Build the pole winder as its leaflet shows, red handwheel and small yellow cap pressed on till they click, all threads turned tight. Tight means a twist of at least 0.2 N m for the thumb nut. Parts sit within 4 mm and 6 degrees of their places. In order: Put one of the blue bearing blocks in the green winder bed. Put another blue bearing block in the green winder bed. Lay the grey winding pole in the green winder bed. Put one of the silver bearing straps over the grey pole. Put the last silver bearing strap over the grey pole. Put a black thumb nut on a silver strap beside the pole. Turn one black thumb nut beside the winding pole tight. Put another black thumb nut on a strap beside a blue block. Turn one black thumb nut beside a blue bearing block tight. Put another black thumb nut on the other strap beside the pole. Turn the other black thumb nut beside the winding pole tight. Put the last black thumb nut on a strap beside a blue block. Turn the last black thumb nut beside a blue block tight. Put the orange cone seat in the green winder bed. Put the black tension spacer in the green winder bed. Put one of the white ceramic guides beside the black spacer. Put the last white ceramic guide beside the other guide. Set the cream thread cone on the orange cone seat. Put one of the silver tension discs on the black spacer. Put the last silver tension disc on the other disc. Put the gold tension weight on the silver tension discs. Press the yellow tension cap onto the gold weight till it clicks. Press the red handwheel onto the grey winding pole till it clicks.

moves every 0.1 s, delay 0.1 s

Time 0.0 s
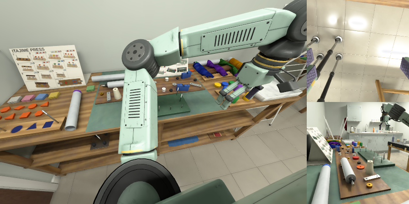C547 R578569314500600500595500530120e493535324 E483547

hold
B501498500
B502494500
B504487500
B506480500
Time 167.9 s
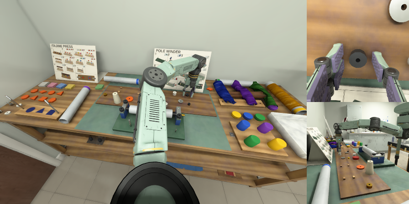C546 R566624395500600500400500509044e501557333 E502545

R500500500500500500460
R500500500500500500460
R500500500500500500462
hold
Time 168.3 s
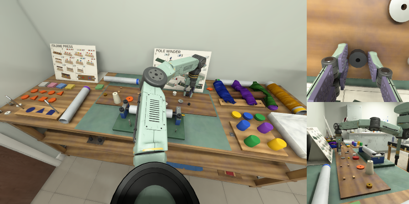C546 R566624395500600500400500509026e501557333 E502545

R500500500
hold
hold
R499495499
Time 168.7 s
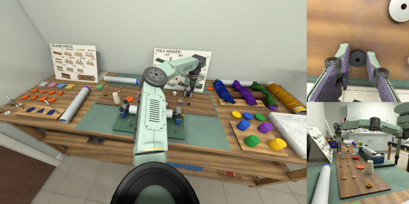C546 R566624395500600500400500509024e501557333 E502545

R499485498
R495477491500493500500
R488476480500480500500
R482478470500470500500
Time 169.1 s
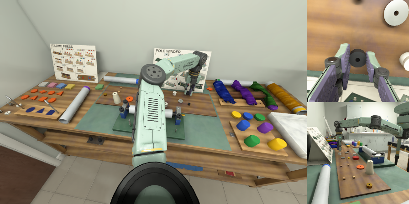C546 R565618393500600500400500505024e499553332 E502545

R479479464499466500500e461480488
R479480462499466500500e459494490
R478480462499464500500e458502491
R478480463499464500500e461503490
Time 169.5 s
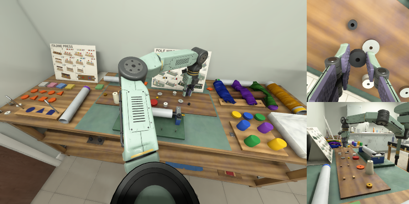C546 R556608378500600501411500455024e484545327 E502545

R478480463499464500500e466499488
R478480462498465500500e467498486
R478479462498465500500e468497484
R478480463499465500500e472490481
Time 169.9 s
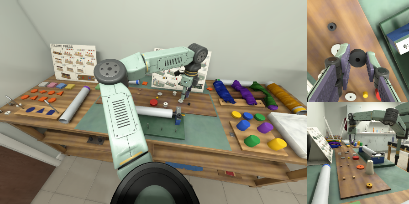C546 R548601364500600501439501421024e468545322 E502545

R479481464499466500500
R483484470499472500500e480486481
R488488478499479500500e485498490
R493494488498488500500e491507498
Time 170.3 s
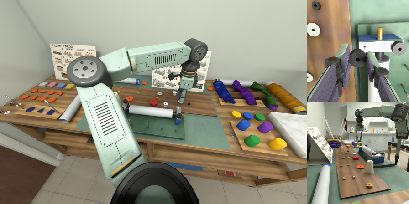C545 R539593349500600501484501401024e457540313 E502545

R497498495e497506501
Re500502501
hold
hold
R500508500500495500500
